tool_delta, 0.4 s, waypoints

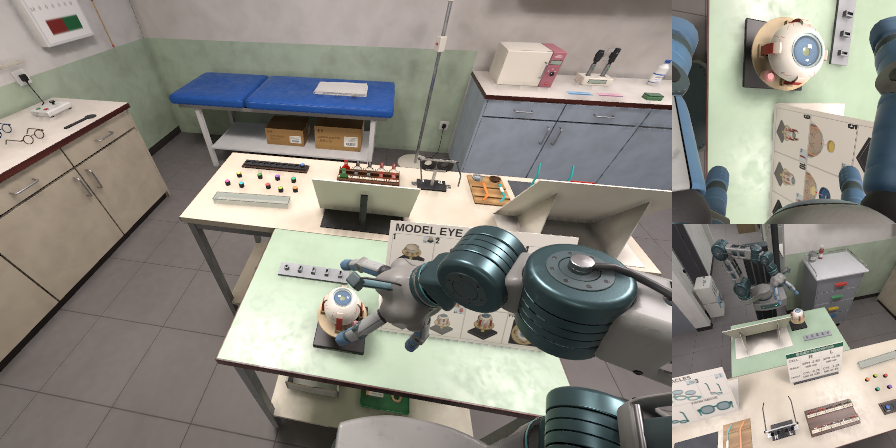R 80 477 281, -29 89 36, 72 -4 69, 160, tips 0 -93 157, 93 0 158, 0 93 157, -94 0 158. Base. Camera 733, 0 69 72, 100 0 0

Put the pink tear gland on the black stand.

done
